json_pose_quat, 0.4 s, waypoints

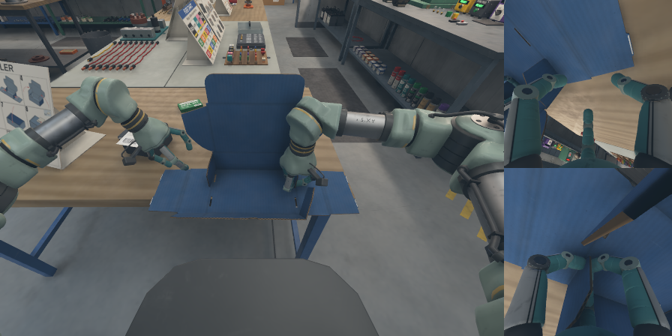R 502 -120 2, 4 0 -100, 2 100 0, 0, tips 0 -12 132, 4 3 131, -7 3 131. L 561 218 55, 11 -44 -89, 0 90 -44, 74, tips 0 48 147, 38 -22 147, -38 -22 146. Base. Head 0 46. Camera 106 1 490, 69 0 -72, 0 -100 0
{"right": {"position": [0.502, -0.120, 0.002], "rotation": [0.020, 0.010, 1.000, 0.001], "gripper": 0.000, "thumb": [0.000, -0.012, 0.132], "index": [0.004, 0.003, 0.131], "middle": [-0.007, 0.003, 0.131]}, "left": {"position": [0.561, 0.218, 0.055], "rotation": [0.052, -0.011, 0.973, -0.226], "gripper": 0.074, "thumb": [0.000, 0.048, 0.147], "index": [0.038, -0.022, 0.147], "middle": [-0.038, -0.022, 0.146]}, "base": [0.000, 0.000, 0.000], "head": [0.001, 0.803]}

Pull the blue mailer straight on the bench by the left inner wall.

{"right": {"position": [0.502, -0.120, -0.003], "rotation": [0.019, 0.011, 1.000, 0.000], "gripper": 0.004, "thumb": [0.000, 0.003, 0.121], "index": [-0.013, -0.008, 0.114], "middle": [0.012, -0.007, 0.115]}, "left": {"position": [0.468, 0.211, 0.094], "rotation": [0.044, -0.009, 0.972, -0.231], "gripper": 0.073, "thumb": [0.000, 0.044, 0.147], "middle": [-0.039, -0.022, 0.146]}}
